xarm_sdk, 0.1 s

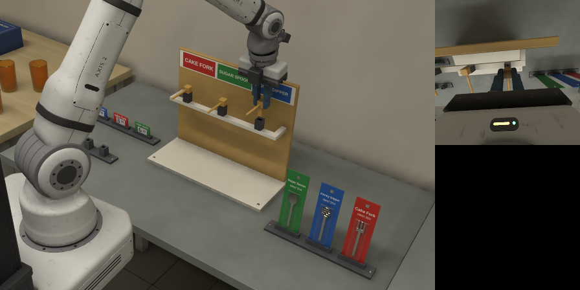R 579 -200 266, 14 -1 -99, -9 -100 0, 17. Camera -557 -663 933, 74 38 -55, 48 -87 5
arm.set_servo_cartesian([579.2, -200.2, 266.4, -179.8, -8.3, -5.1])
arm.set_gripper_position(131)

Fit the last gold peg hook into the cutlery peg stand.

arm.set_servo_cartesian([579.4, -200.1, 256.2, -180.1, -8.1, -5.0])
arm.set_gripper_position(0)
